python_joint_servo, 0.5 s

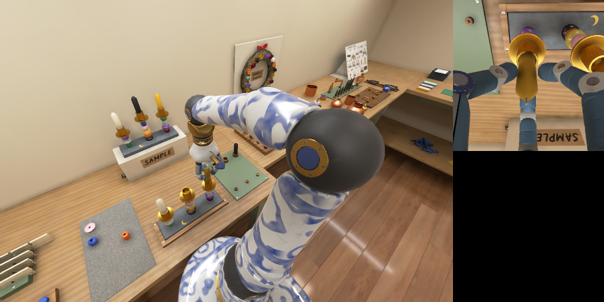R joints 118 16 113 120 -16 67 -58, 367 -82 198, 1 0 -100, 50 86 1, 25, tips 0 -21 146, 17 10 146, -18 10 146. Torso joints 434. Base. Camera 6 101 683, 58 -43 -69, -60 -80 0
arm.servo_j([2.064, 0.275, 1.978, 2.092, -0.273, 1.165, -1.007])
arm.gripper.move(0.025)
arm.move_thumb(0.000, -0.021, 0.146)
arm.move_index(0.017, 0.010, 0.146)
arm.move_middle(-0.018, 0.010, 0.146)
torso.move(0.434)
base.move(0.000, 0.000, 0.000)

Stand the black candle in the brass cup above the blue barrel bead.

arm.servo_j([2.094, 0.298, 2.037, 2.027, -0.279, 1.253, -0.995])
arm.gripper.move(0.028)
arm.move_thumb(0.000, -0.023, 0.146)
arm.move_index(0.019, 0.011, 0.147)
arm.move_middle(-0.019, 0.011, 0.147)
